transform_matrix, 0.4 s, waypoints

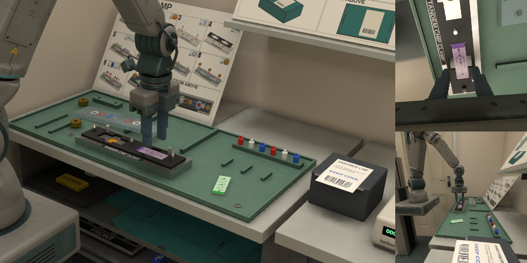R 446 -92 71, 1 1 -100, 100 -10 1, 37. Camera -498 -769 620, 78 47 -42, 53 -85 4
matrix: 0.098 0.995 0.006 0.446 0.995 -0.098 0.009 -0.092 0.010 0.006 -1.000 0.071; gripper: 0.037

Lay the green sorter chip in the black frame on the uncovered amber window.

matrix: 0.591 0.807 0.006 0.445 0.807 -0.591 -0.004 -0.173 0.001 0.007 -1.000 0.078
